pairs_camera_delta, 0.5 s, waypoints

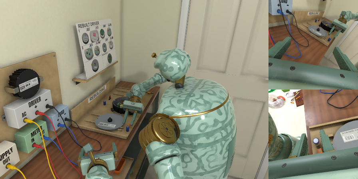R -34 183 1094, -28 85 -45, -95 -16 28, 34. L -140 233 778, -16 -22 96, 98 -14 13, 110. Base. Camera 677, 3 -92 -40

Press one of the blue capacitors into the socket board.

R: position x=-3 y=+13 z=+6 rotation rx=-0.1 ry=+0.0 rz=-0.1 | L: position x=+0 y=+0 z=+0 | base forward=+0 left=+0 turn_left=+0.0
